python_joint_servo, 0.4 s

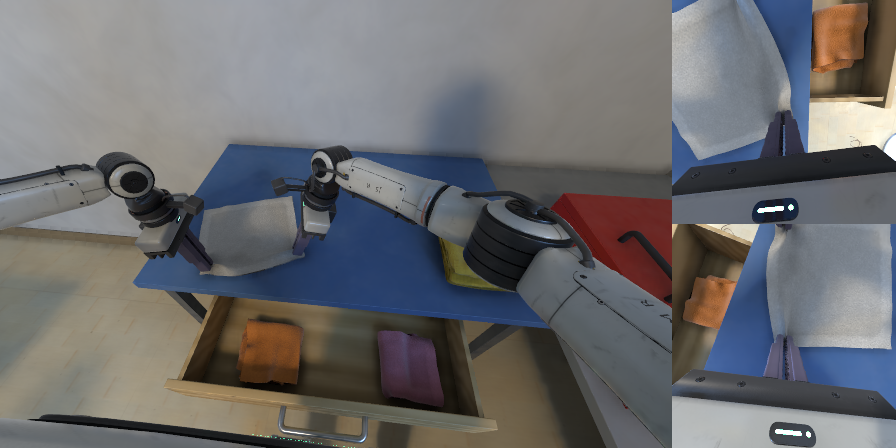R joints 73 -9 -86 44 -90 70 -53, 513 140 800, -8 33 -94, 98 21 0, 5. L joints 75 67 -92 100 86 -73 -50, 440 345 809, 1 -10 -99, -99 -12 0, 5. Torso joints 353. Base. Head 6 49. Camera 147 8 1319, 66 7 -75, 10 -99 0
right.servo_j([1.270, -0.158, -1.504, 0.763, -1.578, 1.217, -0.919])
right.gripper.move(0.005)
left.servo_j([1.316, 1.163, -1.601, 1.739, 1.508, -1.266, -0.875])
left.gripper.move(0.005)
torso.move(0.353)
base.move(0.000, 0.000, 0.000)
head.move(0.101, 0.849)

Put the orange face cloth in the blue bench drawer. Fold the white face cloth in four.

right.servo_j([1.350, -0.006, -1.512, 1.087, -1.595, 1.280, -0.682])
right.gripper.move(0.006)
left.servo_j([1.369, 1.167, -1.562, 1.843, 1.517, -1.348, -0.732])
left.gripper.move(0.007)
head.move(0.099, 0.850)
